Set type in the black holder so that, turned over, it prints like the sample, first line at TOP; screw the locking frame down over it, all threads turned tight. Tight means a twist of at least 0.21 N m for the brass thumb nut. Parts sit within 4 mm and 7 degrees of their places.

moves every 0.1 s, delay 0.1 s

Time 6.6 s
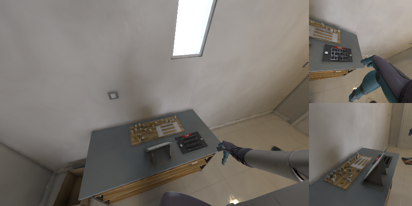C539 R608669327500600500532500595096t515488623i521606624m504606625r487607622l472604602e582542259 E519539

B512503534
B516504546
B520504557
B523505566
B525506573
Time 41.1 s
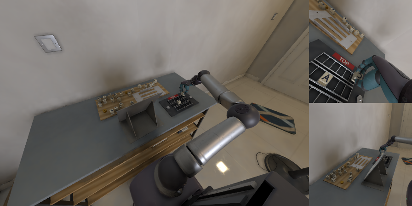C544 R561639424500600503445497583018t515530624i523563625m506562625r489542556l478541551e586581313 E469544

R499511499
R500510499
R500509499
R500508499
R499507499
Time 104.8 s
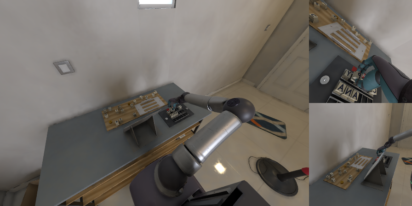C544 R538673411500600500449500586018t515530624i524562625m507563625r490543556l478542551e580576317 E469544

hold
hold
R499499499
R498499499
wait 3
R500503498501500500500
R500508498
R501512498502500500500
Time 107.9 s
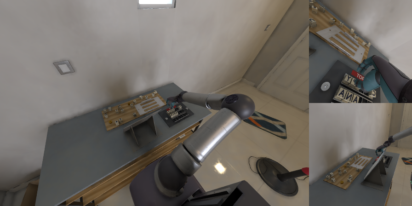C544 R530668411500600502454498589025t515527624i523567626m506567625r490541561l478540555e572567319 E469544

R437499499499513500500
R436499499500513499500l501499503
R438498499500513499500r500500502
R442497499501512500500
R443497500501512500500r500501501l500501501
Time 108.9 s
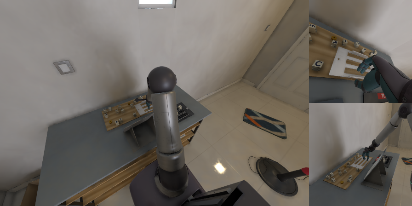C544 R481668411500600500489500599026t515527624i523567626m506567625r490540566l479539559e498550326 E469544

R424499499501515499500e419519479
R421499499501516500500e426524479
R420501499501516500500
R422502499500516500500
R424504499500516500500
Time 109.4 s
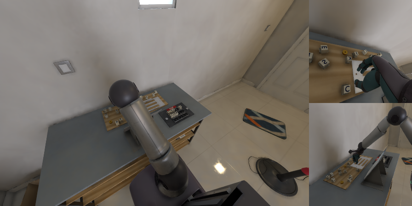C544 R449669411500600500512500599026t515527624i523567626m506567625r490540566l479539559e469560318 E469544

R433505499500514500500
R443505499500512500500
R461504499500508500500
R476503500500505500500
hold
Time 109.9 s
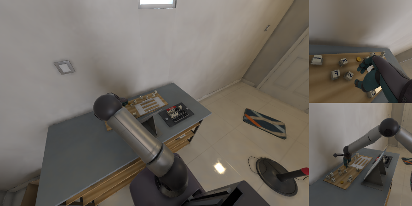C544 R426671411500600500528500596026t515527624i523567626m506567625r490540566l479539559e456572316 E469544

R496500500
hold
hold
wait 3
R503499500
R504499500
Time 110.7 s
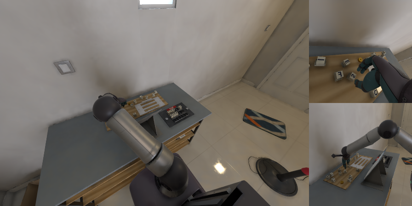C544 R425671411500600500528500596026t515527624i523567626m506567625r490540566l479539559e455573317 E469544

hold
hold
hold
R501509502t500497500i500502500m500502500
R500518504500501500500t500496500i500504500m500504500
R500527505
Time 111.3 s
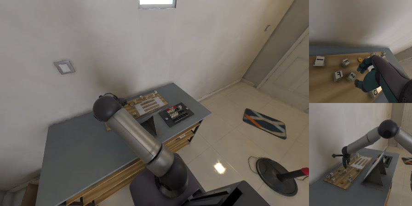C544 R425672412500600500528500596028t515526624i523568626m506568625r490540566l479539559e455575318 E469544

R499527505500501501500
R500522503
R501515501
R501507500
hold
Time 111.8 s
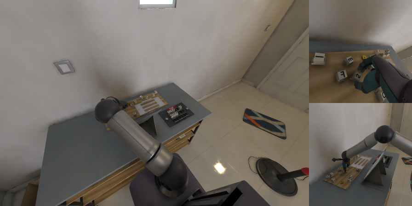C544 R425682413500600500529500596033t515523624i523571626m506571625r490540566l479539559e453580320 E469544

hold
hold
R501500500t500506500i500494500m500495500
hold
R501501500i500494500m500495500
Rt500504500i500494500m500495500
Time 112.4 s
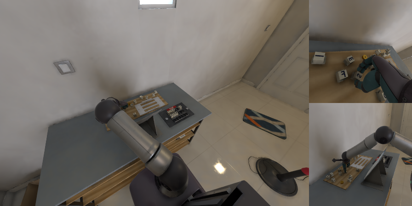C544 R425682413500600500529500596024t515528624i523566626m506567625r490540566l479539559e453581320 E469544

Rt500504500i500494500m500495500
R501497499t501500500i500498499m500499500
R501491499t501506498i500497498m500499499r500500499
R501482499t502512497i499495498m500497498r500500497l500500497
R501472500t501514496i499494498m500495498l501500497
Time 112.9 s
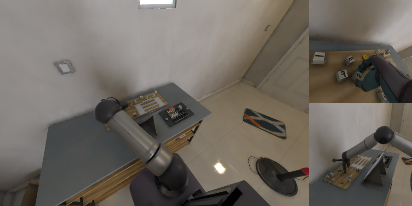C544 R425681413500600500529500596021t515528624i524563625m506565625r490540565l479539559e453580319 E469544

R503468499r500500497
R508474499500497500500i499492498m499494498r500500497l501501497
R516484499499492500500
R531491498499483501500r500500497
R546493497498476503500r500500497l500500498
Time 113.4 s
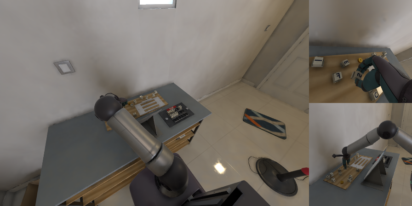C544 R428672413500600500524500597020t515529624i524563626m506564625r490540561l479540555e459571319 E469544

R556493495498470503500
R558493493497468503500
R557493492498467503500t502513497r500501498l500501498e587468529
R554493492498469502500e594477529
R552493492498470502500e598486527
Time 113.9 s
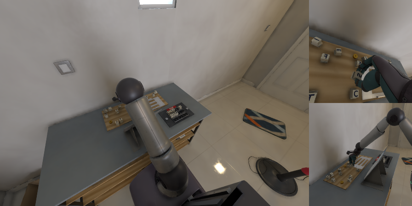C544 R450670410497600495481504598020t515529624i524563626m506564625r491541557l479540552e489555328 E469544

R551494492498471502500r499501499l500501499e601496524
R552494492498470502500e604505519
R554495490498468501500e604513513
R557495489499467501500t501513496r500502499e599519506
R564496486499463501500e596525499
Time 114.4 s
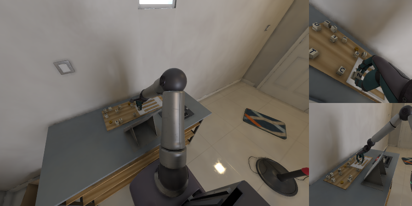C544 R471668407500600492441506581020t515529624i524563626m506564625r490542556l478542551e530556335 E469544

R572497483499458502500e595532492
R579498481500454502500
R582499479500452502500
R583501477501451502500
R583502476501451502500
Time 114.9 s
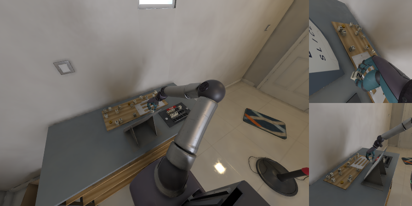C544 R502667400504600494405506532019t515529624i524563626m506564625r490543556l478542551e564570330 E469544

R583504475501452503500
R581505474501454504500
R573506476501459504500
R562506479500465503500
R545504484500475502500
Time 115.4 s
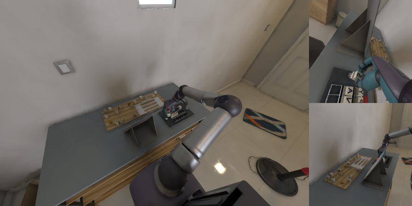C544 R534669390501600501406501467019t515529624i524563626m506564625r490543556l478542551e578582325 E469544

R528503490499484501500
R514504494499492500500
R506507497
R501507498
R500507499
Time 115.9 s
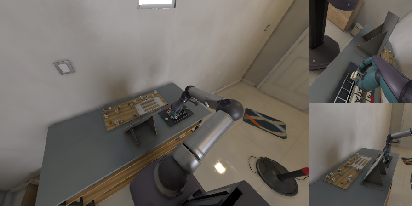C544 R544671387500600500414500450019t515529624i524563626m506564625r490543556l478542551e580585325 E469544

R500505499
hold
R500501499
hold
hold
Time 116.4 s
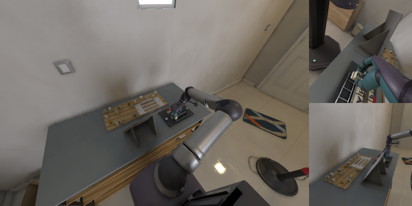C544 R544673387500600500414500450019t515529624i524563626m506564625r490543556l478542551e580586325 E469544

hold
hold
R499499498
R498499498
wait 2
R499500499500499500500
hold
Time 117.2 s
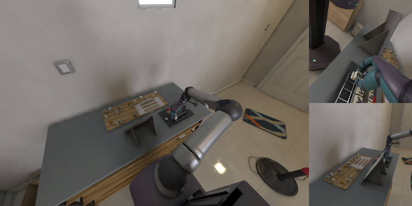C544 R544673387500600500414500450019t515529624i524563626m506564625r490543556l478542551e580585325 E469544

hold
R500503499501501501500
R501507498502503502500
R501512498
R500513498502502502500
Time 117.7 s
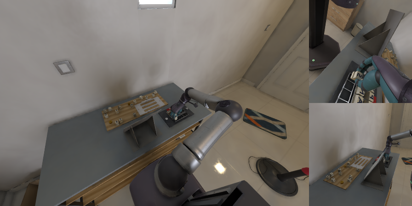C544 R544675387499600501413499451019t515529624i524563626m506564625r490543556l478542551e581587325 E469544

R499512499
R499511499
R500509499
R500509499
R500508499
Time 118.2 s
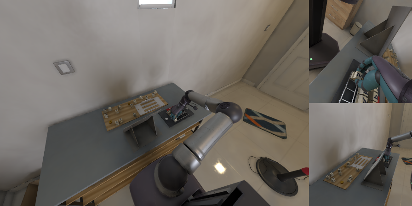C544 R544680387497600502412499452019t515529624i524563626m506564625r490543556l478542551e582590325 E469544

R500507499
hold
R499502499
hold
hold
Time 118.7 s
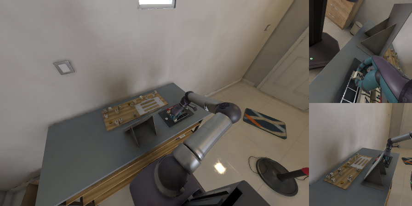C544 R544682387497600502412499452019t514529624i524563626m506564625r490543556l478542551e582591326 E469544

hold
R500499499t501510498i499494499m500496499
R500497499t500503499i500498499m500499499
R500493499t500499500i500501500m500501500
R500487499t500497500i500503500m500503500e501495496
R500476499t500496500i500505500m500504500e500489493
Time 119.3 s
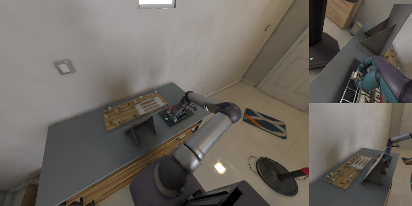C544 R544680387497600502413499452023t514527624i524565626m506566625r490543556l478542551e582590325 E469544

R499469499e499485492
R494473501500501500500i500503500r500499502l500499501e497486495
R486484504500503500500t501500500m500501500r500498506l500498505e495491500
R472492510500507500500t501500500r500498504l500498504e492496507
R457495515501510500500r500497504l500500505
